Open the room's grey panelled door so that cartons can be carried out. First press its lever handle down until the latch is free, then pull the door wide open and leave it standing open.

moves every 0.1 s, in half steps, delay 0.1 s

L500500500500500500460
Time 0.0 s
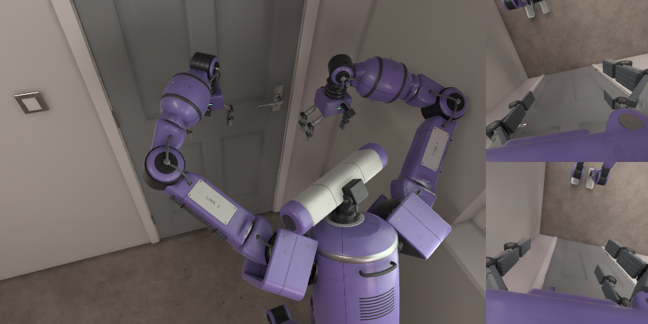C550 R577700454500600500404500472128e657660441 L478700458500600500404500472128e455662380

R503504513 L509500505499496494460
R506510534500502497500 L521502512499488489460
R512518561498506493500 L539506525498476480500
R517524584496508492500 L556508536496464471460
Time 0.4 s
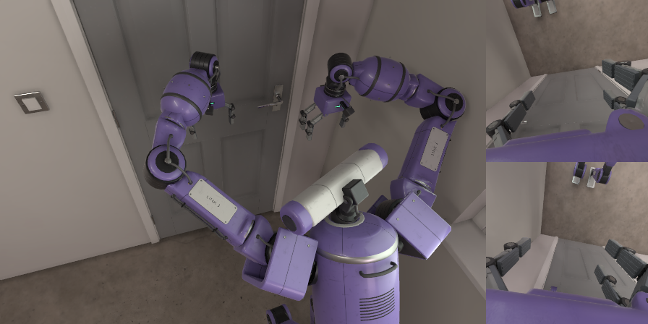C550 R578702462502600499403502474128e656662443 L483700461509600500408508462115e456662383

R520528595498508493500e484514516 L565508541492456465460
R526528597499508494500e486512514 L566508539492456462473
R533524592502510494500 L562510535491456464500
R537524590502510494500 L559510536490456465500e501512511
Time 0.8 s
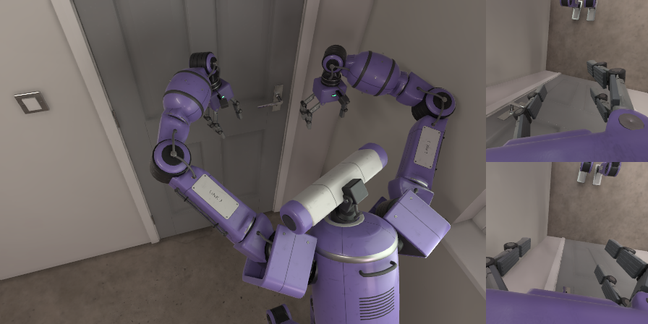C550 R584708483507600497402506481128e652666447 L497702470535594501431527433073e458665389

R546524589502508494500 L557512534488456464500e498514509
R554522586503508497500 L554512535487456463500e493518505
R560518581503508497500 L551514532485456464500
R568516574504508495500 L550514531484456466500
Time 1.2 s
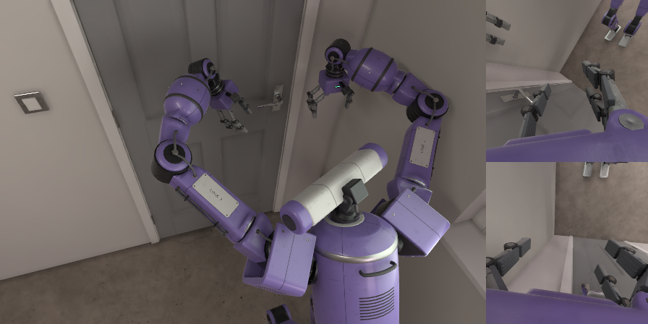C550 R596712502510599496401509487128e651670449 L509705477558581507466532412070e458668391

R573512568504510495500 L545514530484456466500
R579510565501508496500 L544514528482456465500
R572508554501506496500 L541516526482456465500
R556506539503506497500e503500500 L538518526482458465500e486516486
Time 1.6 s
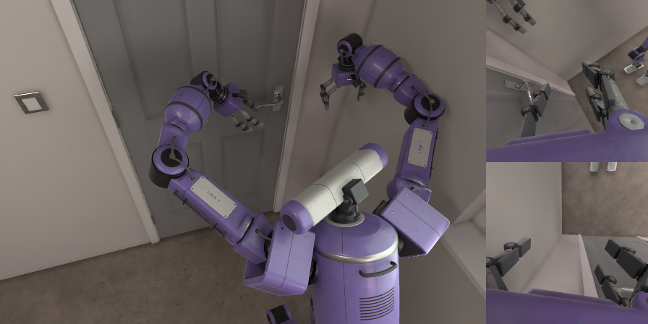C550 R612715516513599495401512493128e651673451 L519709484573566519506522403070e455673390

R533502520 L535518526481458463500
R513498506 L534518525480458465500
R502500501 L529520524480458465500
L526520524481460463500
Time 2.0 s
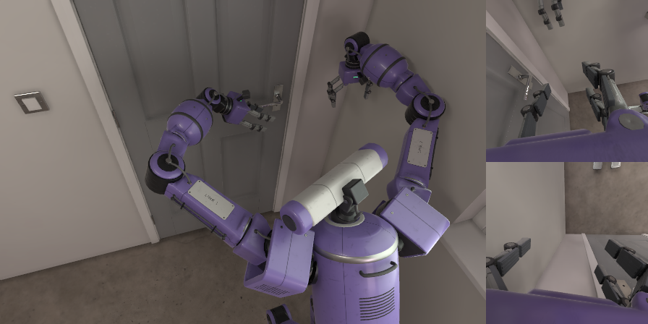C550 R617715518513599496401513495128e652673450 L527713490580549535540501408070e452677388

L525522523481460463500
L523522522481460463500
L521522522479460462500
L519524524481460461500
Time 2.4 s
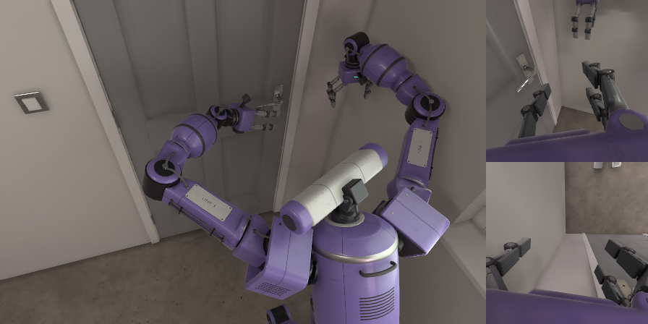C550 R617715518513599496401513495128e652673450 L532717496578534553562472427070e449682387

L518524522482462462500
L515524523483462460500
L514524524485462459500
L511528525485464459500
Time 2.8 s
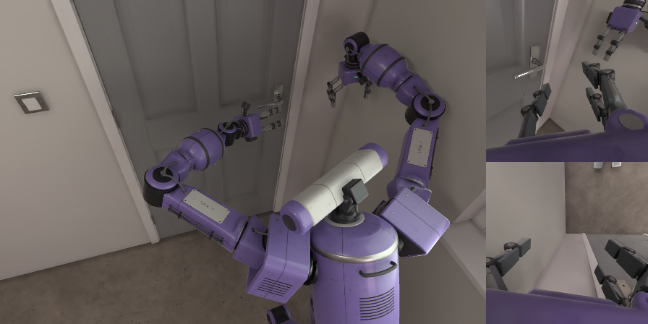C550 R617715518513599496401513495128e652673450 L536723501567519571567443452070e447695389

L508528528485464459500
L504526529488462459500
L504524529489464457500
L502524533490464455500
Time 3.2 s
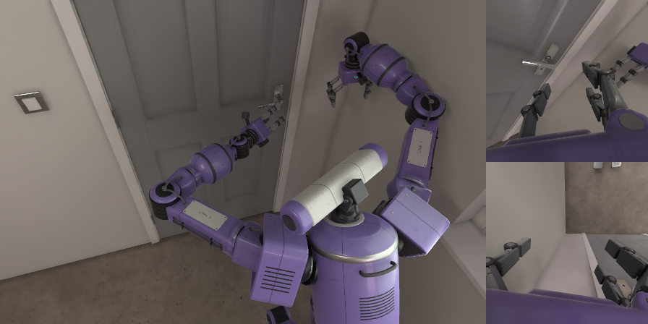C550 R617715518513599496401513495128e652673450 L537729508550510586554419478070e449720393

L499524538493464455500
L500524544496462455500
L499522551496462455500
L497522560498464455500
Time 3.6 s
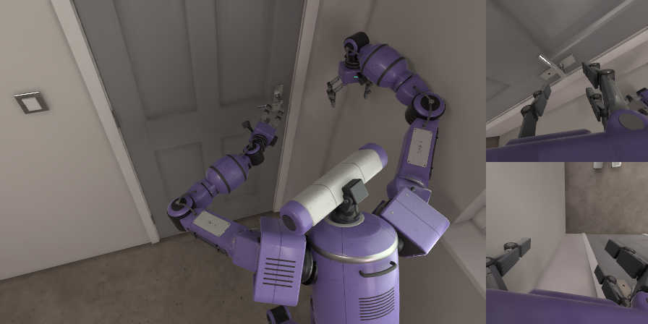C550 R616715518513599497401513495128e652673450 L537734517526502597526404495070e462747399

L496518567500468459500
L500514572501474467500
L503506562502484478500
L504502542
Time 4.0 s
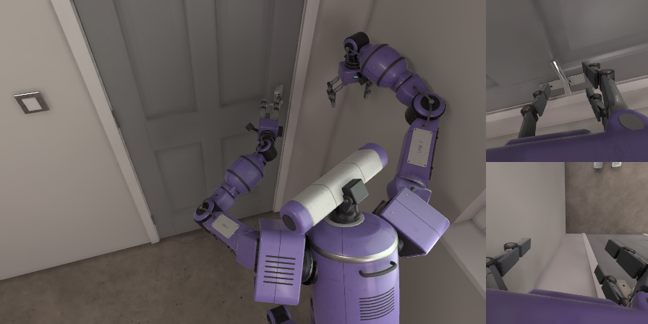C550 R617716518513599496401513495128e652673450 L536738532507499600501400499070e481761407

L502498523
hold
hold
L503498500
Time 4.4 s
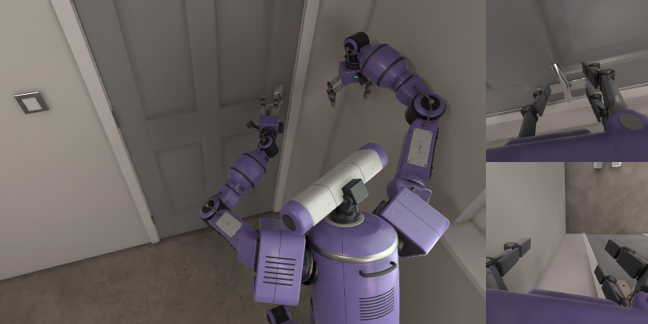C550 R617715518513599496401513495128e652673450 L537738535507498600501400498070e483760409

hold
hold
L502498501
hold
hold
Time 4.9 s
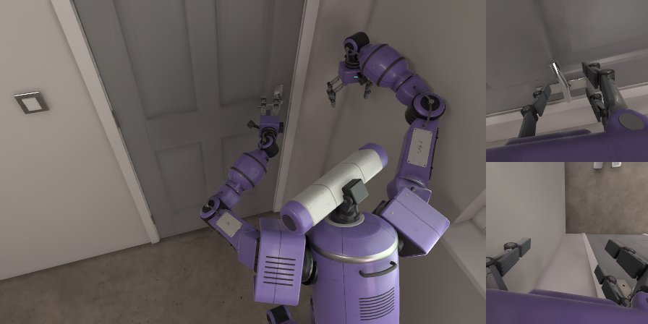C550 R617715518513599496401513495128e652673450 L537738535507498600501400498070e483760409

L499500504500498500460
L496504527500498500460
L495508547500500500460
L496506536
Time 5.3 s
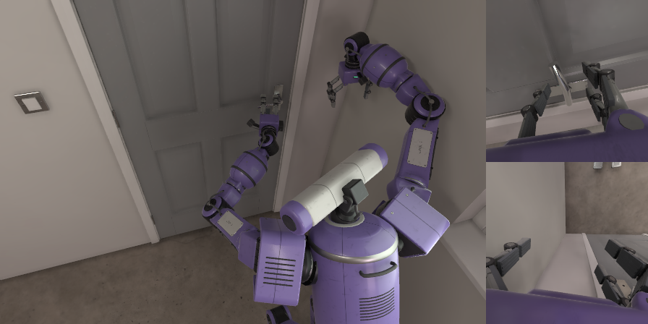C550 R617715518513599496401513495128e652673450 L536739541506498600501400498064e486759412

L498504512500500500460
L500498497500500500460
L500500497500500497470
L499506502503500490500
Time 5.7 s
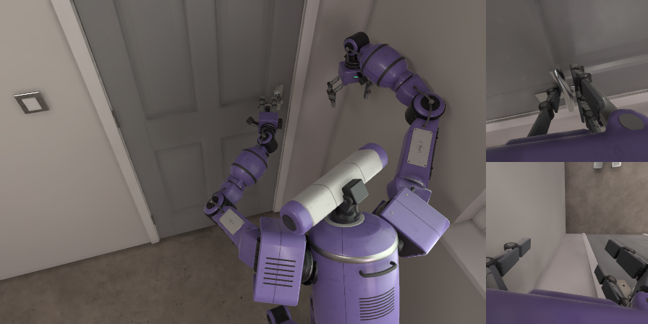C550 R617715518513599496401513495128e652673450 L536739542506498600500400498015e487759412

L502508501505500481500
L502516501506500477500
L502524501507500472500
L504528501508500468500
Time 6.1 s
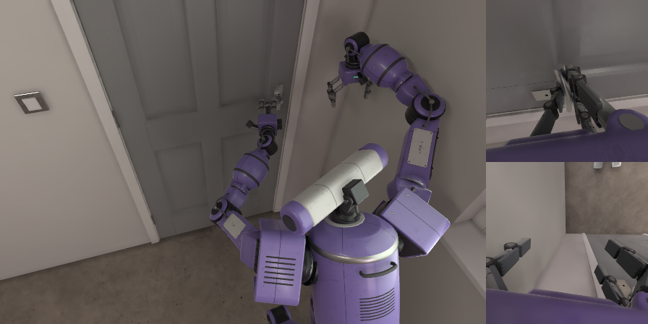C550 R617715518513599497401513495128e652673450 L536741542505491599483402492013e494768409

L506528502508500465500
L509528502508500465500
L510528503508500465500
L512528505506500464500
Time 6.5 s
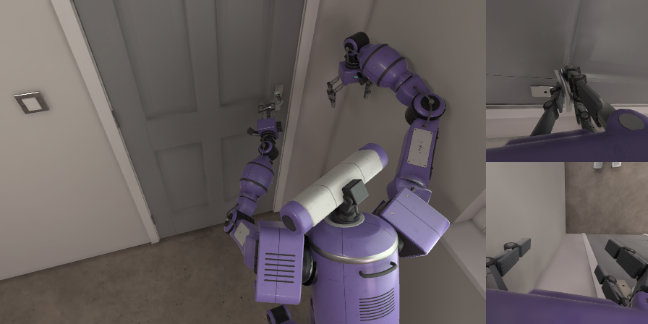C550 R616715518513599497401513495128e652673450 L537744542503482598460409485013e508778405

L515526504506500464500
L516526506508498462500
L519524505509500464500
L519522505507500469500
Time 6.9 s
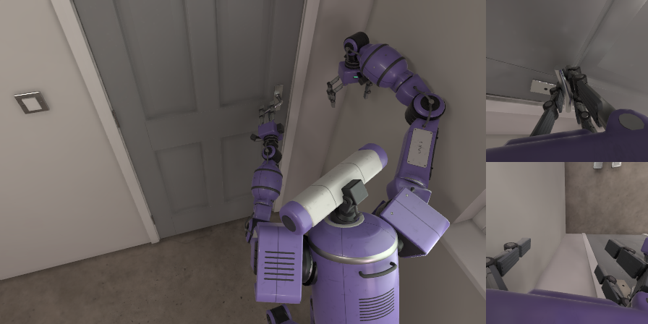C550 R616715518513599497401513495128e652673450 L538748543498476597441422479013e530783402

L517520504503500477500
L516516503
hold
hold
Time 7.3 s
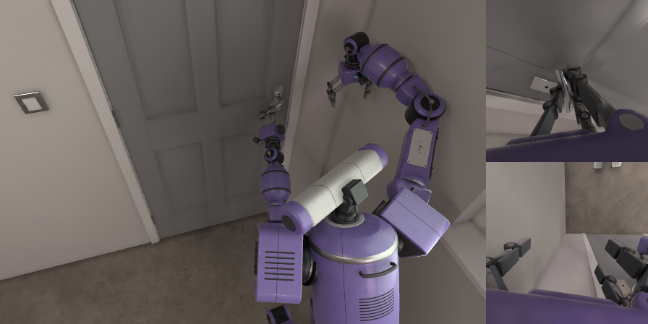C550 R616715518513599497401513495128e652673450 L539749543496474596435428477013e541782401

L515510491499502494500
L518510476499504494500
L521510450498510496500
L523508428498514499500
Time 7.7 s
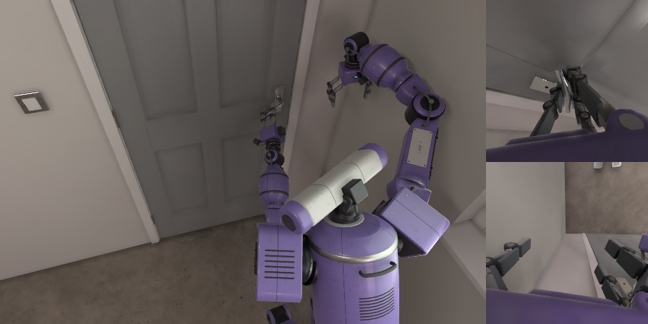C550 R616715518513599496401513495128e651673450 L540749537498474597434428480013e530787397

L518502416497516510500
L513498415495516522500
L508496421494518526500
L507494428494516529500
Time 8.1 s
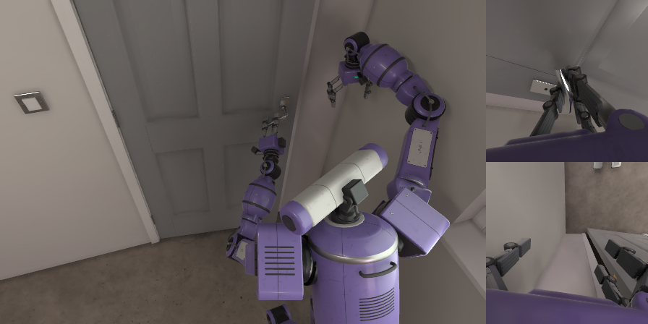C550 R616715518513599496401513495128e652673450 L541747518513478597445417489013e497787387

L504494433495514532500e371446477
L502494432495514532500
L500494430496514533500
L499494426497514532500
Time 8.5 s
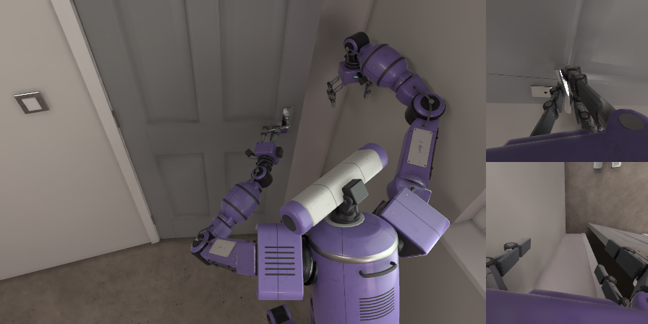C550 R616715518513599496401513495128e652673450 L540743502527486595468405496012e469772382

L495496415499516530500
L492496403500518528500
L487500396499518523500
L483502395500518518500
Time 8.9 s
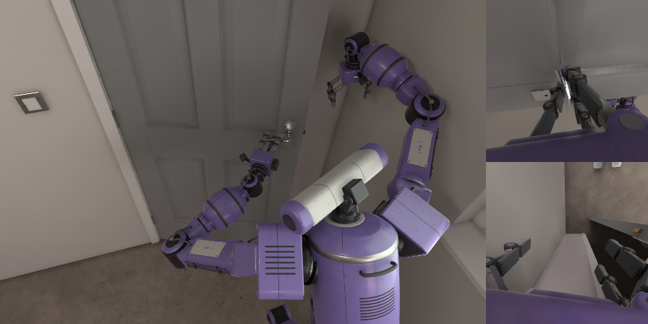C550 R617715518513599496401513495128e652673450 L538739481542493591488401498012e450756369

L477504398500518513500
L473504400501518511500
L471502401503518513500
L466500402503516513500
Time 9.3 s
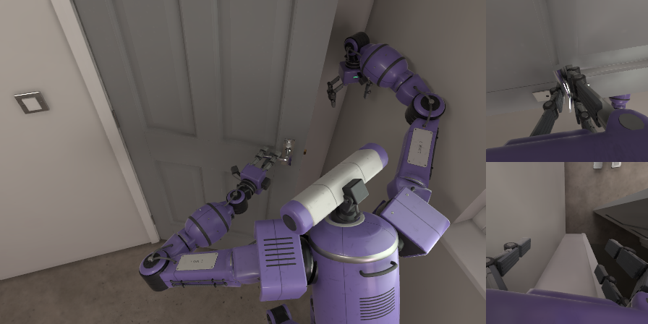C550 R617716518513599496401513495128e652673450 L532739457555495583493400499013e441745343

L466500410503516513500
L467500418502514510500
L462500420502514507500
L458500416503516505500
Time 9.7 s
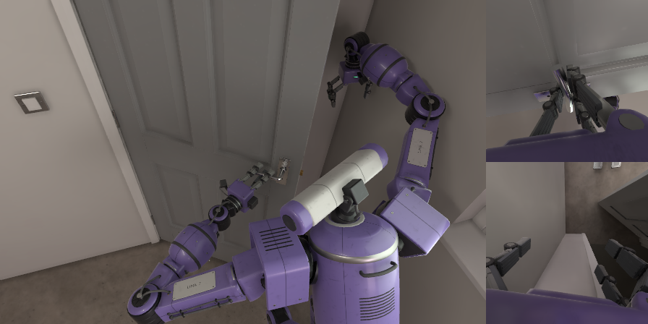C550 R617715518513599496401513495128e651673450 L524739436566497575495400500013e443740315

L453500412503516505500
L448500413503516505500e542488402
L445500416501516506500e542486415
L444500420501514506500e539480428
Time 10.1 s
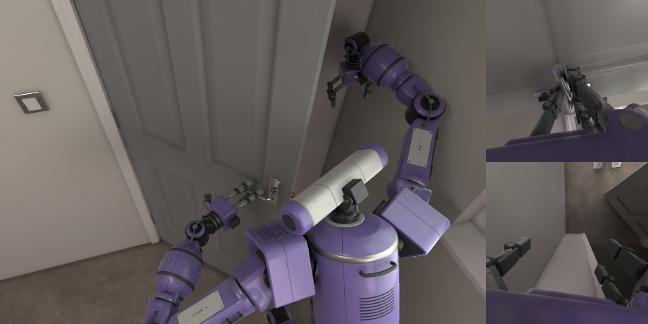C550 R617715518513599496401513495128e651673450 L512739415576497565496400501014e453737292

L440500422498512509500e534468437
L434500422494510511500
L432500423490506515500
L427502425488504518500
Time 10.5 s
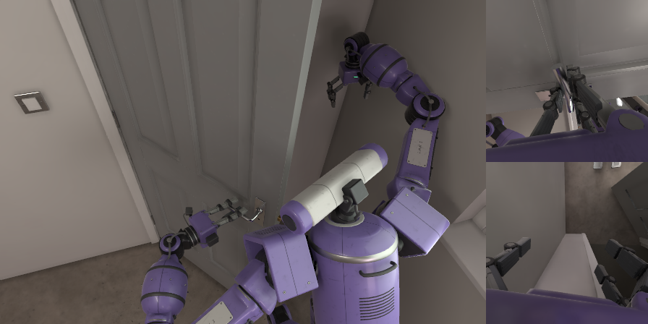C550 R617715518513599496401513495128e651673450 L497739396582506557501400508014e460728278

L425502428488504521500
L422502431488502524500
L419502435488500527500
L416500436487500528500e513450485
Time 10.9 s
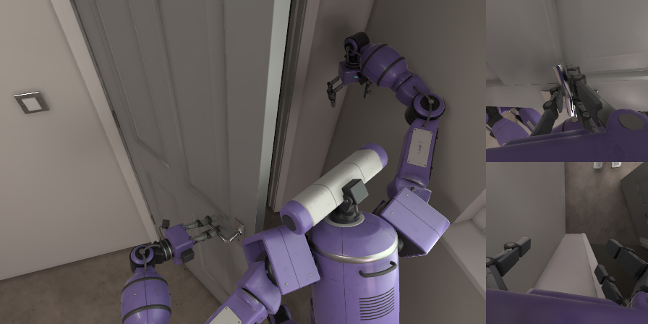C550 R617715518513599496401513495128e652673450 L480740380581525554516403520013e465717270

L412500440489502530500e507454488
Re500496500 L409500441490502531500e504466495
R499498504 L502500507500502500500
R499492504
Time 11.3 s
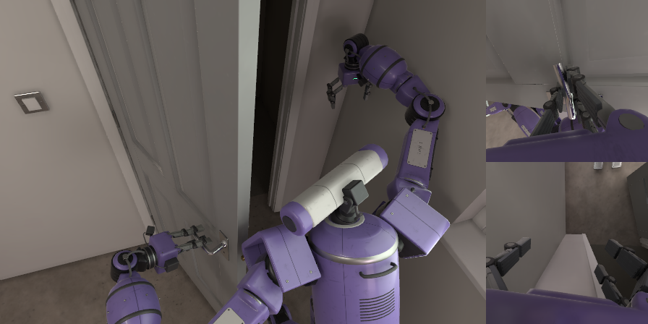C550 R617715518513599497401513495128e652673450 L474741375578533553524406524012e466713269

hold
L501500506500500500500
hold
L497502503 E503499
E519496
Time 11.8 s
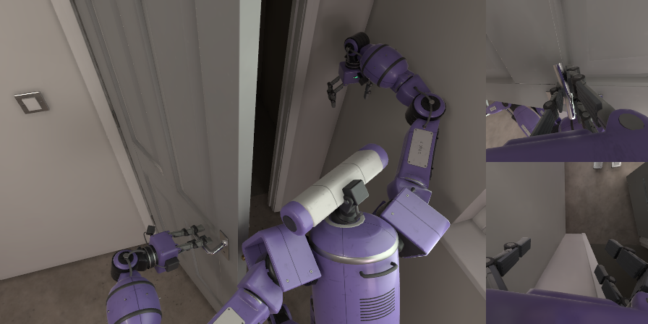C550 R617716518513599497401513495128e652673450 L474741375578533553524406524012e466713269

E547490
E581483
E610477
E629474
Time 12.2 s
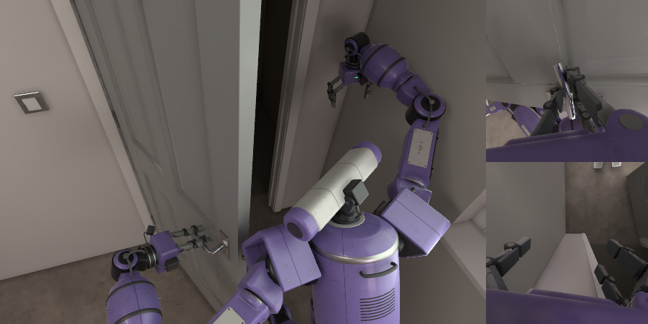C550 R617716518513599497401513495128e652673450 L474741375578533552524406524012e466713269

E634473
E625474
R499502502 E603478
E570485
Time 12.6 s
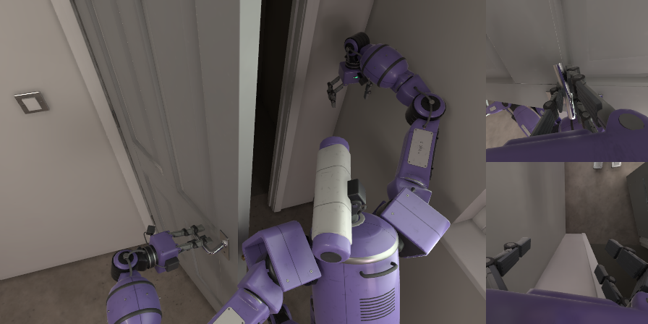C550 R617716518513599497401513495128e652673450 L474741375578533552524406524012e466713269

hold
hold
hold
hold
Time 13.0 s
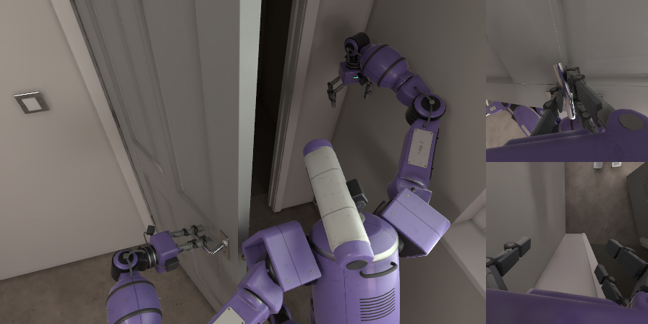C550 R617716518513599497401513495128e652673450 L474741375578533552524406524012e466713269

hold
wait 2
Le498484502
Le496456504
Le493440507
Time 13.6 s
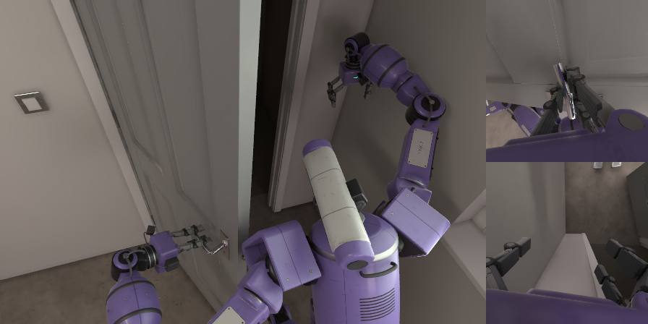C550 R617716518513599496401513495128e652673450 L474741375578533552524406524012e466709270

Le491436513
Le492434515
Le492434519
Le492436523
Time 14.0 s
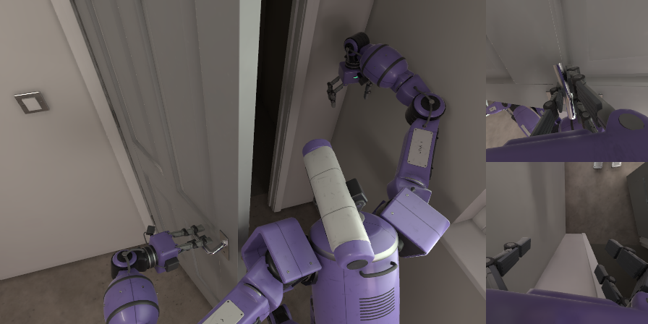C550 R617716518513599496401513495128e652673450 L473741375578533553524406524012e464695272

hold
Le497482508
hold
hold
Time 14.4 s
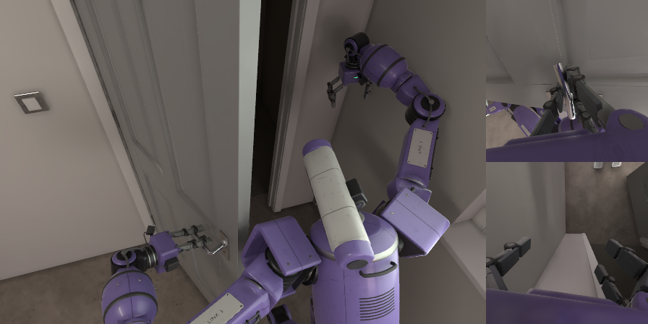C550 R617716518513599496401513495128e652673450 L473741375578533552524406524012e464689274

L481502490497500506500e502508496
L462502478493500511500e507520487
L436502461492500519500e512536479
L418502453492500523500e510550479
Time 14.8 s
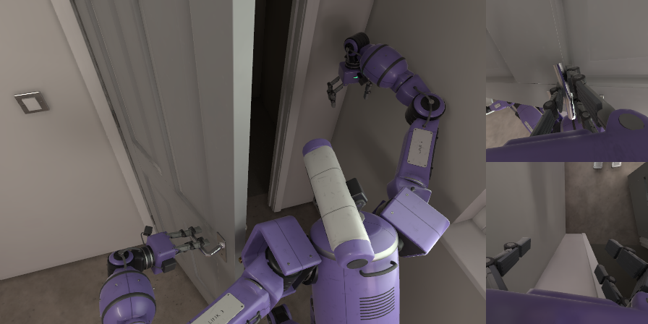C550 R617716519513599496401513495128e652673450 L469741371577539550530408527012e465693272

L411502451493500525500e503558486
L412500455496500524500e498534496
L414500459498500522500
L413498463498502520500
